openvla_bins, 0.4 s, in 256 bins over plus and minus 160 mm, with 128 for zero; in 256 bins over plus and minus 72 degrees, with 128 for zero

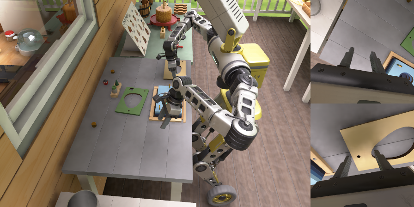R 126 -182 1589, 21 74 64, 9 -67 74, 65. L 30 78 1084, -36 74 57, -20 -66 73, 45. Base. Camera 956, -2 -74 -67

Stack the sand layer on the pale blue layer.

128 131 131 128 128 128 152 128 128 128 128 128 128 104 128 128 128
